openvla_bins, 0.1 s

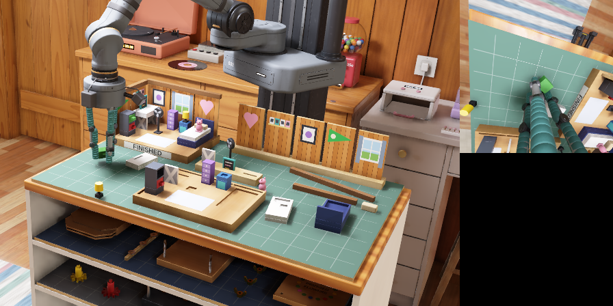R -317 3 1598, -7 92 38, -54 -36 76, 33. Base. Camera 681, 7 -92 -38

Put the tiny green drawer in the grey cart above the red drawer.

136 120 118 128 123 125 58 128 128 128
